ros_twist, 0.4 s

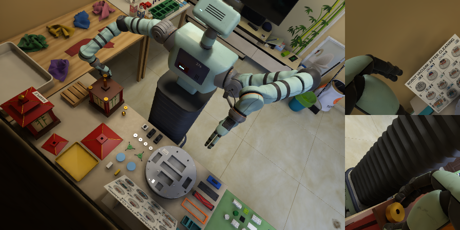R 226 -479 196, 0 1 -100, -47 88 0, 34, tips 12 16 104, 20 62 105, 5 62 105. L 366 292 640, 1 0 -100, -100 -1 -1, 81, tips 13 10 103, 18 -89 104, 3 -90 105. Base. Camera 816 235 1320, -51 -15 -85, -59 77 22

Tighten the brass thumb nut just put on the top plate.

right_twist: {linear: {x: -0.001, y: 0.000, z: 0.001}, angular: {x: 0.00, y: 0.00, z: 0.00}}
right_gripper: {position: 0.025}
right_thumb: {thumb_x: 0.003, thumb_y: 0.011, thumb_z: -0.001}
right_index: {index_x: 0.000, index_y: -0.009, index_z: 0.000}
right_middle: {middle_x: 0.000, middle_y: -0.013, middle_z: 0.000}
left_twist: {linear: {x: -0.002, y: -0.001, z: 0.001}, angular: {x: 0.00, y: 0.00, z: 0.00}}
left_gripper: {position: 0.081}
left_thumb: {thumb_x: 0.000, thumb_y: 0.000, thumb_z: 0.000}
left_index: {index_x: 0.000, index_y: 0.000, index_z: 0.000}
left_middle: {middle_x: 0.000, middle_y: 0.000, middle_z: 0.000}
cmd_vel: {linear: {x: 0.000, y: 0.000}, angular: {z: 0.000}}
